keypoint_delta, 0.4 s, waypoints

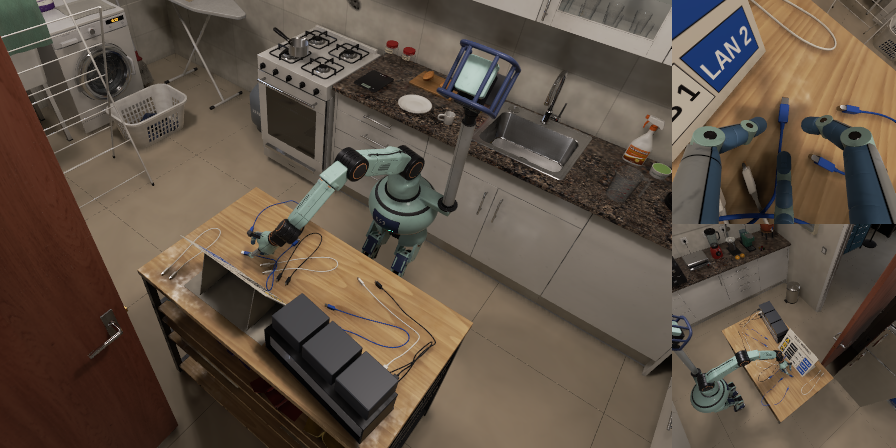R -239 1517 1287, -56 78 28, 51 5 86, 45, tips 0 -31 146, 27 15 146, -27 15 147. Base. Camera 1574, 4 72 69, 100 -6 0

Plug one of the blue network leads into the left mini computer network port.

R499502498502504495502499506t500500501i500500500m499499500 B500500500
